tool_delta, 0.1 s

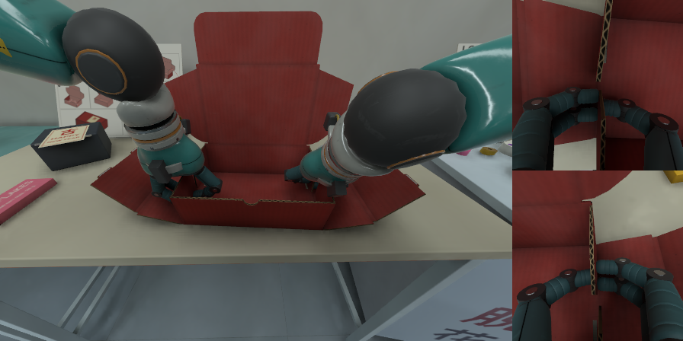R 116 224 284, 3 76 65, 100 0 -4, 0, tips 0 -10 129, 12 5 130, -12 5 130. L -121 235 243, 2 97 23, 100 -1 -4, 0, tips 0 9 127, 12 -5 131, -12 -4 128. Base. Head 0 35. Camera 245, 0 57 82, 100 0 0

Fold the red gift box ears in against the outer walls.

R501500501500508500500t500512494i500491494m500483485 L500500503500501500500t500488494i500512491m500511495 B500500500
